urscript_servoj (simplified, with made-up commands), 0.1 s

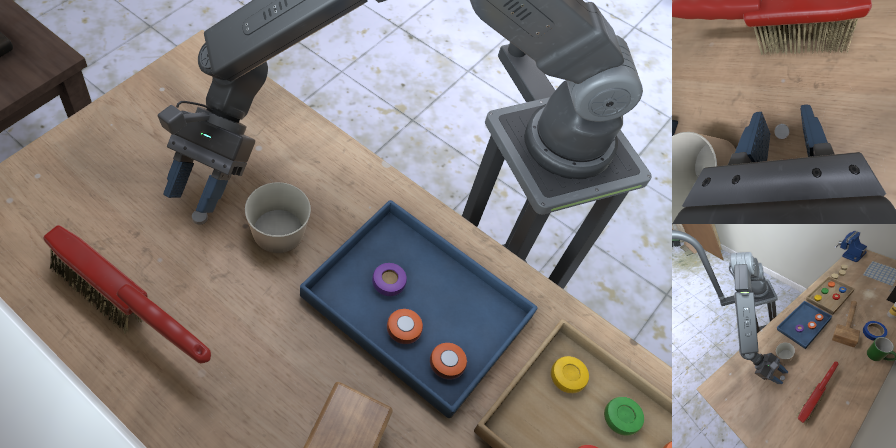R joints 16 45 84 70 46 69, 561 -53 48, 56 55 -62, 70 -71 1, 41. Camera 600 538 873, -22 -50 -84, -95 32 5
servoj([0.2866, 0.7836, 1.4678, 1.2252, 0.8101, 1.2052])
rq_move(145)

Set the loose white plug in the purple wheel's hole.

servoj([0.2858, 0.7935, 1.4685, 1.2367, 0.8059, 1.1921])
